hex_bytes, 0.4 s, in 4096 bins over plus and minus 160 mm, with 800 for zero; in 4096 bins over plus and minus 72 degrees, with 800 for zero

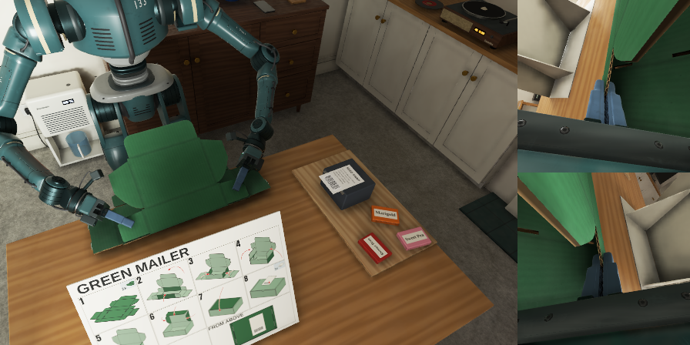R -325 813 541, 90 38 -21, 24 -84 -48, 2. L -38 817 681, -36 38 -85, -24 85 48, 2. Base. Camera 1688, 3 74 67, 100 -4 0

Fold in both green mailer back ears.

7BE8408389297F6999FEC7D37C48466C97FC677FEF800800800
